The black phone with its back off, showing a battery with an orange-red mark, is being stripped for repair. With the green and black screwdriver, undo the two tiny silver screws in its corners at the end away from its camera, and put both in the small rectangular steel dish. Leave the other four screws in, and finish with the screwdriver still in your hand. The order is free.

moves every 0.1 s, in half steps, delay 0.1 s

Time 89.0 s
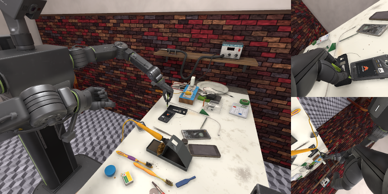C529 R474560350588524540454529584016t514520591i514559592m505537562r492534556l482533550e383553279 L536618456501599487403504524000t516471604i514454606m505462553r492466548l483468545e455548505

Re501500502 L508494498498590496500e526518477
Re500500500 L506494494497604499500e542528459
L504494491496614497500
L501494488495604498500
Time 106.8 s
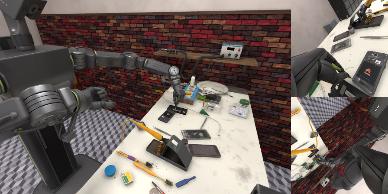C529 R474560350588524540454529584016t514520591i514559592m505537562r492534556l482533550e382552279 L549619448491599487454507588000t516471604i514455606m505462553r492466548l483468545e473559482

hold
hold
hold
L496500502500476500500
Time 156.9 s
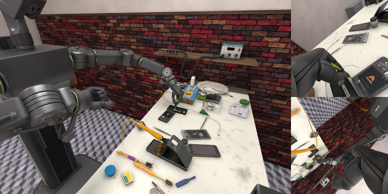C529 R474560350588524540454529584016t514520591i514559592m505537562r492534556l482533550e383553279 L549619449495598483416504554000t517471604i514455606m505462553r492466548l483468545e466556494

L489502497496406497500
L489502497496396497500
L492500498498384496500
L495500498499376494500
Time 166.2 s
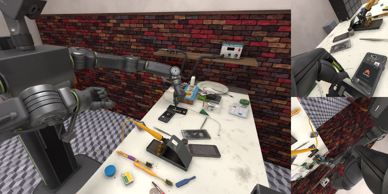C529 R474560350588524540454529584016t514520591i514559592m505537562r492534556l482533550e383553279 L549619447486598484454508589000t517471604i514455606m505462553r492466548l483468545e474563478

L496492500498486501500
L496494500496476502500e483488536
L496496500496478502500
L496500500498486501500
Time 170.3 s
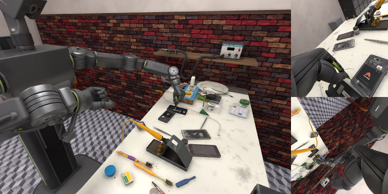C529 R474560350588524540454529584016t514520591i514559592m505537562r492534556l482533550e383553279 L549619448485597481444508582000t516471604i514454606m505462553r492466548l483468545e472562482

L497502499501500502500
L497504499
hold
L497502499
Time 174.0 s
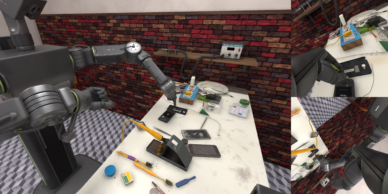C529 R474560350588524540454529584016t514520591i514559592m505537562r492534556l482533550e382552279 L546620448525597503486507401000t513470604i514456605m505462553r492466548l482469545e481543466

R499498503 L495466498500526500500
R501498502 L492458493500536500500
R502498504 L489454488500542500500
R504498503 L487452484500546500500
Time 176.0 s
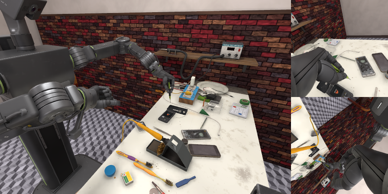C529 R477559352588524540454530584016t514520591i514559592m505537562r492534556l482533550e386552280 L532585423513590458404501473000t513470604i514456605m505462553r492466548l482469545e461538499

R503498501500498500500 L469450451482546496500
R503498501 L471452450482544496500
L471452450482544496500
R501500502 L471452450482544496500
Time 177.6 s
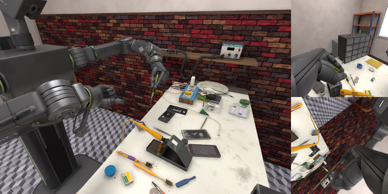C529 R480559353588525541453530583016t514520591i514559592m505537562r492534556l482533550e390552282 L508560383462569438426517565000t513470604i514456605m505462553r492466548l482469545e469538489

R502498504 L450492411482542496500e542528427
R501498502 L451494417482540496500
R501498502 L457494430485534497500
L465496444487526498500e526534443
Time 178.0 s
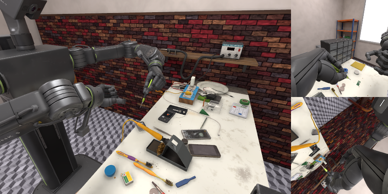C529 R481559353588525541453531583016t514520591i514559592m505537562r492534556l482533550e391551282 L500559368449564443444526579000t513470604i514456605m505462553r492466548l482469545e476542478

L476496463493518499500e518526461
L485498481
R498498501
hold
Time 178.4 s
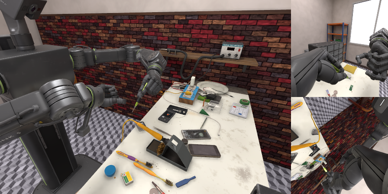C529 R482559353588525541453531583016t514520591i514559592m505537562r492534556l482533550e391552282 L495558361442562446455530584000t513470604i514456605m505462553r492466548l482469545e479546471

hold
R498500501
hold
L498500501
L499500503
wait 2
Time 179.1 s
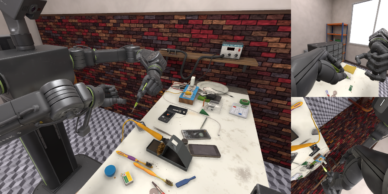C529 R482559353588524541453531583016t514520591i514559592m505537562r492534556l482533550e391552282 L495558361442562446455530584000t513470604i514456605m505462553r492466548l482469545e479546471

hold
R501500502
R517506507503502501500
R534512513505504502500
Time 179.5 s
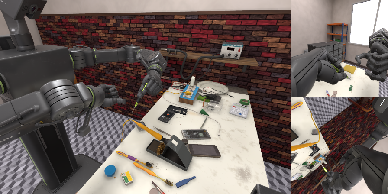C529 R482559354588524541453531583016t514520591i514559592m505537562r492534556l482533550e391552282 L495558361442562446455530584000t513470604i514456605m505462553r492466548l482469545e479546471

R548518517508506502500
R552520520510508501500
R537514514
hold
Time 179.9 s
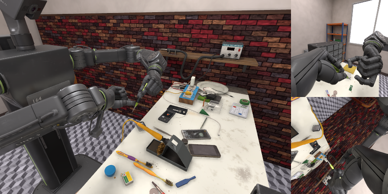C529 R490562356589524539455526586016t514520591i514559592m505537562r492534556l482533550e397554286 L495559361442562446455530584000t513470604i514456605m505462553r492466548l482469545e479546471

hold
hold
hold
hold
R506502503
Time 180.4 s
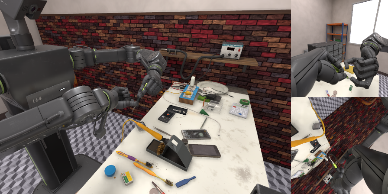C529 R491563357589523538456525586016t514520591i514559592m505537562r492534556l482533550e398555287 L495558361442562446455530584000t513470604i514456605m505462553r492466548l482469545e479546471

R514504509
R517504511e521500514
R516504512e517496511
hold
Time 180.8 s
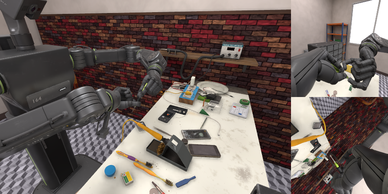C529 R493563358589523539456525586016t514520591i514559592m505537562r492534556l482533550e400556288 L495558361442562446455530584000t513470604i514456605m505462553r492466548l482469545e479546471

hold
R500498500
hold
hold
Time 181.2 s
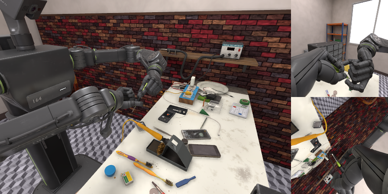C529 R495564358589523538456525586016t514520591i514559592m505537562r492534556l482533550e401555289 L495558361442562446455530584000t513470604i514456605m505462553r492466548l482469545e479546471

hold
Rt501505500i501495500
hold
Ri500495500
Rt500502500i500495500
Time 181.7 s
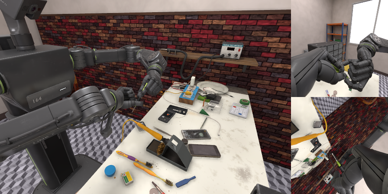C529 R495563358589523538456525586011t515523591i515555592m505537562r492534556l482533550e402555289 L495558361442562446455530584000t513470604i514456605m505462553r492466548l482469545e479546471

Rt500502500i501495500
Ri500500499
Rt500503499i500501499
Rt500503499
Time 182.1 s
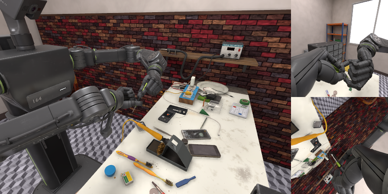C529 R495564358589523538456525586006t515526591i515552592m505537562r492534556l482533550e402555289 L495558361442562446455530584000t513470604i514455605m505462553r492466548l482469545e479546471

Rt500503500
Rt500503500
Rt500503500
hold
Rt500502500
Rt500502500
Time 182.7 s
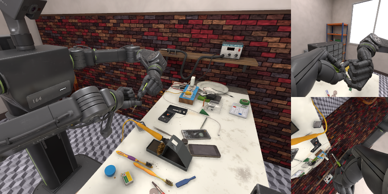C529 R495564358589523538456525586002t515531590i515553592m505537562r492534556l482533550e402555289 L495558361442562446455530584000t513470604i514455605m505462553r492466548l482469545e479546471

Rt500502500
Rt500503500
Rt500500499i500498499
Rt500503497i501494497m500500498r500500498l500500498
Rt501507495i502490495m500500497
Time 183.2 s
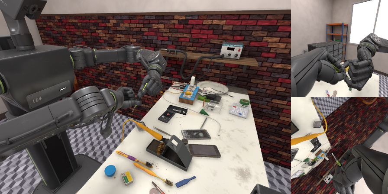C529 R495563358589523538456525586000t515532591i515554592m505537562r492534556l482533550e402555289 L495558361442562446455530584000t513470604i514456605m505462553r492466548l482469545e479546471

Rt501508495r500500497l501500498
Rt501508496m500500497l501501498
Rt501506497i501494497r500500498
Rt500503499i500496499m500500497r500500498l500500498
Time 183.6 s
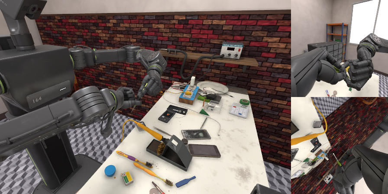C529 R495564358589523538456525586000t515533589i516551590m505537559r492534553l482533547e402555289 L495558361442562446455530584000t513471604i514455605m505462553r492466548l482469545e479546471

Rt500502499i500497499r500500498l500500498
Ri500497499m500500497r500500498
Rr500500498l500500498
Rr500501498l500501498
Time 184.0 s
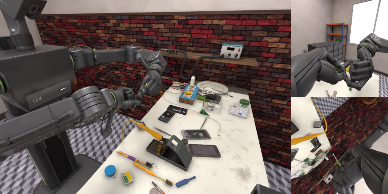C529 R495564358589523538456525586000t515532590i515552591m506537556r492534551l482534545e402555289 L495558361442562446455530584000t513470604i514455605m505462553r492466548l482469545e479546471

hold
hold
hold
Rm500501499r500501499l501499501
hold
Rl501499501
Rl501499501
hold
Rl501499501
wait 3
Lt502489497i502510496
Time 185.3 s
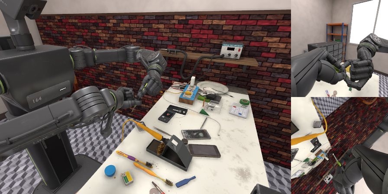C529 R495564358589523538456525586000t515532589i515552591m506538553r492535548l483533545e402555289 L495558361442562446455530584000t513470604i514455605m505462553r492466548l482469545e479546471

Lt499500500i500501500
Lt500501500i500499500
Lt500501500i499499500
Lt500502499i499499499
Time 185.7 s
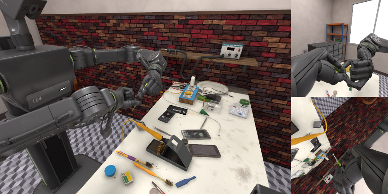C529 R495564358589523538456525586000t515532589i515552591m506538553r492535548l483533545e402555289 L495558361442562446455530584002t513472605i514453606m505462553r492466548l482469545e479546471

Lt500502499i499498499
Lt500508500i499489499m500501503r500500502l500500501
Lt500508500i499486499m500502504r500501503
Lt500505501i499489500m500501507r500501503l500499503
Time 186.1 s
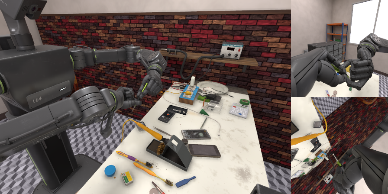C529 R495564358589523538456525586000t515532589i515552591m506538553r492535548l483533545e402555289 L495558361442562446455530584009t513477604i513447605m505463555r492466549l482469546e479546471

Li500496500r500500505
Li500501501m500499505r500499503
Lm500500502r500499503l500500501
L509504504m500500502r500500502l500500501
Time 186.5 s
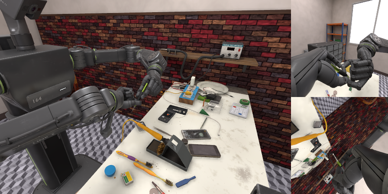C529 R495564358589523538456525586000t515532589i515552591m506538553r492535548l483533545e402555289 L495558361442562446455530584016t513480605i513440605m505464561r492466554l482468548e479546471

Re504502503 L534514513l500500501e503524489
L558522523e502536487
L572526532e503536485
L561520528e503526485
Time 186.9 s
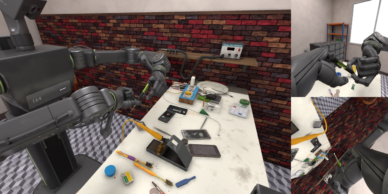C529 R495563358589523538456525586000t515532589i515552591m506538553r492535548l483533545e402555289 L501561363442562447455530584015t513480605i513441606m505464562r492466555l482468549e479549470

L537510518e501512490
hold
hold
hold
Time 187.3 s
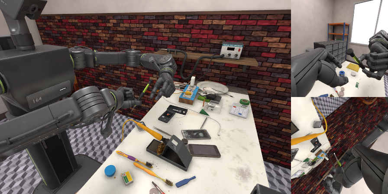C529 R495564358589523538456525586000t515532589i515552591m506538553r492535548l483533545e402555289 L508563366442562446455530584015t513480605i513441606m505464562r492466555l482468549e479552469

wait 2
Lt500503500i500496500
Lt500512501i499486501
Lt500522500i500477500
Lt500526498i500476498
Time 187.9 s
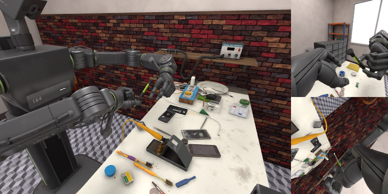C529 R495564358589523538456525586000t515532589i515552591m506538553r492535548l483533545e402555289 L508563366442562446455530584027t513487606i512432607m505464562r492466555l482468549e479552469

Lt500519497i501484497
hold
Lt500504499
hold
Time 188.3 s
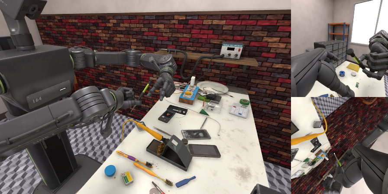C529 R495564358589523538456525586000t515532589i515552591m506538553r492535548l483533545e402555289 L508563366442562446455530584059t513510603i513414605m505464562r492466555l482468549e479552469

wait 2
L509502520502496499500t500496501i499504500
L518504542506492499500t500492501i499510494
L534508575511486499500t500489497i500511491
L543510597515480499500t500488491i501508488
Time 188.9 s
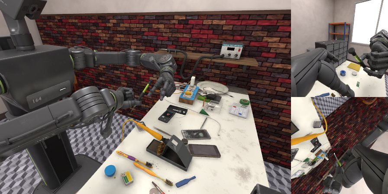C529 R495564358589523538456525586000t515532589i515552591m506538553r492535548l483533545e402555289 L510563369443562446453530583052t513507604i512420606m505464562r492466555l482468549e479552470

L551512611517478498500t500488487i501508490e472484563
L553514615517476498500t500490489i500510494e472480561
L551518616520474498500t501489494i501510497
L549526612521470498500t501490498i501509500
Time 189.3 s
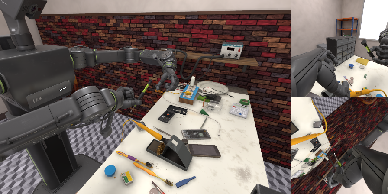C529 R495563359589523538456525586000t515532589i515552591m506538553r492535548l483533545e402555289 L518566385450567445444523579030t513491593i513433592m505464562r492466555l482468549e475550480

L546536607524468498500t501489499i501511500
L543546597526464497500t501491500i501511500
L536554583529464498500i501506500
L529560571529462498500t501495500i501504500
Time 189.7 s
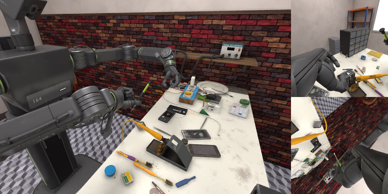C529 R495563359589523538456525586000t515532589i515552591m506538553r492535548l483533545e402555289 L526571403461574446431514570011t514479591i515446592m505464562r492466555l482468549e469548489

L523564560528462496500t500494500
L521566555528462496500t499503499i500504499
L520568550529462495500t500502500i500501500
L519568547529464498500t500498500
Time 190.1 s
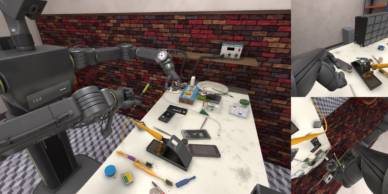C529 R495564359589523538456525586000t515532589i515552591m506538553r492535548l483533545e402555289 L532582415473583451417505555003t514473591i515450592m505464562r492466555l482468549e465548495

L519568549529462498500t500497500
L519568547528462496500t500496500e497496506
L519568549529462495500t500498498i500503498m500500499
L519568547529462495500t501494496i501507496m500500498r500500498l500499499
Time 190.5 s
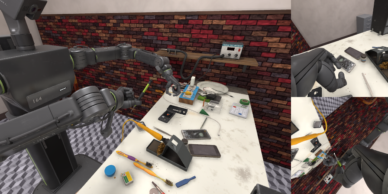C529 R495564359589523538456525586000t515532589i515552591m506538553r492535548l483533545e402555289 L536594423483590460407499537003t514472591i515451592m505464562r492466555l482468549e464548497

L519570549529462498500t500499500i500499500m500499500r499500500l500500501
L519572547529462498500m500500501
L521574548528462496500i499496502r500500501
L521578548528462496500
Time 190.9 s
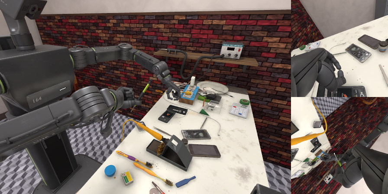C529 R495564359589523538456525586000t515532589i515552591m506538553r492535548l483533545e402555289 L540606431491596472401496516000t515470590i516452591m505463562r491466555l482468550e464548496

L522582549528462496500
L522584549528462496500
L521586548528464496500e533522455
L521584543526468497500
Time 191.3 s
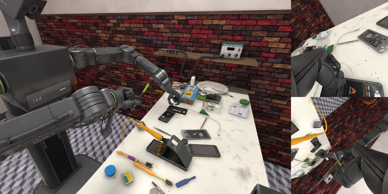C529 R495564359589523538456525586000t515532589i515552591m506538553r492535548l483533545e402555289 L543618439497599484400496497001t515471590i515451591m505464562r492466555l482468550e467551493

L516572534521474498500
L513558527517478498500
L505536518511486499500
hold
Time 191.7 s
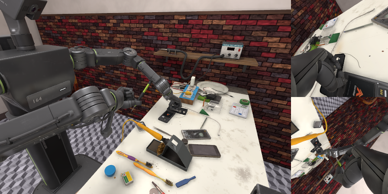C529 R495564358589523538456525586000t515532589i515552591m506538553r492535548l483533545e402555289 L547632447500600497403499478001t515471590i515451591m505464562r492466555l482468550e471555486

hold
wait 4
L499496498
hold
hold
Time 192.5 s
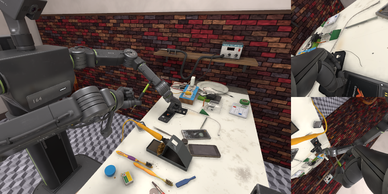C529 R495564359589523538456525586000t515532589i515552591m506538553r492535548l483533545e402555289 L548635448500600500403500475001t515471590i515451591m505464562r492466555l482468550e472556485

hold
L496504500
L495510498
L495514498
L496512500
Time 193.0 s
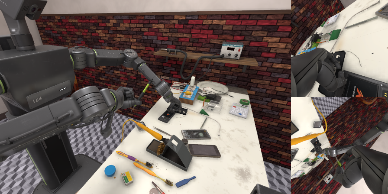C529 R495564359589523538456525586000t515532589i515552591m506538553r492535548l483533545e402555289 L548635448500600500403500475001t515471590i515451591m505464562r492466555l482468550e472556485

L496508500
L497504499
hold
hold
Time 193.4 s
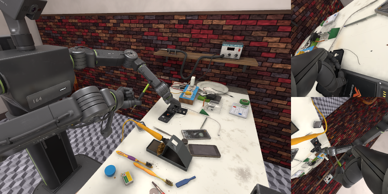C529 R495564359589523538456525586000t515532589i515552591m506538553r492535548l483533545e402555289 L548637448500600500403500474001t515471590i515451591m505464562r492466555l482468550e472557484

hold
Lt500495500i500505500
hold
Lt500495500
Lt500496500i500504500
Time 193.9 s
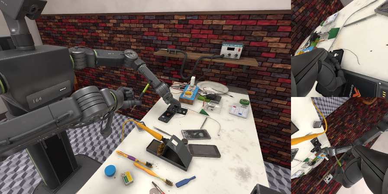C529 R495564358589523538456525586000t515532589i515552591m506538553r492535548l483533545e402555289 L548637448500600500403500475000t514467590i516454592m505464562r492466555l482468550e472557484

Lt500501500i500501500
Lt501499498i501503498m500500499l501499499
Lt501498497i501503497m500500498r500500498l501500498
Lt501496498i501504498m500500497l501500498
Li500503499m500500497r500500497l500500498
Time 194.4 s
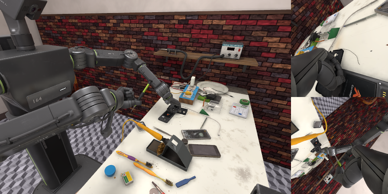C529 R495564359589523538456525586000t515532589i515552591m506538553r492535548l483533545e402555289 L548637448500600500403500475000t515466590i516456591m506464561r492466555l482467549e472557484

Lm500500497l500500498
Lr500500498
Lm500500498r500499498l500499498
hold
